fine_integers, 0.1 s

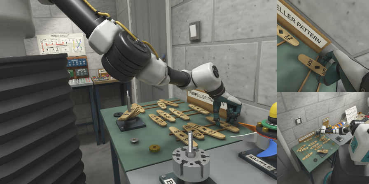R 388 -631 26, 0 1 -100, 72 -70 0, 43, tips 15 18 125, 23 76 125, 6 76 126, -10 40 66, -22 39 59. Base. Camera -356 -632 322, 88 43 -22, 42 -90 -7
38830,-63087,2572,-28892,-12202,-57,4317,1451,1777,12459,2342,7575,12513,641,7613,12567,-976,4024,6582,-2151,3884,5936,0,0,0

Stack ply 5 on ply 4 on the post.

38792,-63151,1973,-28892,-12230,-42,4313,1463,1798,12378,2340,7595,12516,637,7605,12571,-982,4050,6538,-2132,3885,5943,-10,-8,-2
